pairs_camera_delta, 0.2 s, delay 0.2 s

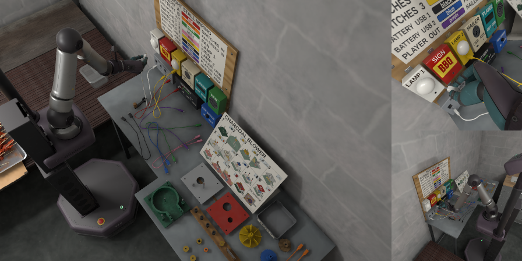R -279 -392 1824, 34 -53 78, 92 36 -16, 1, tips 16 35 125, 16 57 126, 6 45 62, -11 43 56, -22 42 51. Base. Camera 1634, 1 -50 -87

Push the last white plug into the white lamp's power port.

position x=-20 y=-53 z=+10 rotation rx=+2.7 ry=-4.4 rz=-11.6 grip=-1 thumb thumb_x=+1 thumb_y=+12 thumb_z=-3 index index_x=+2 index_y=-12 index_z=-4 middle middle_x=+0 middle_y=+0 middle_z=+0 ring ring_x=+0 ring_y=+0 ring_z=+0 little little_x=+1 little_y=-1 little_z=+0
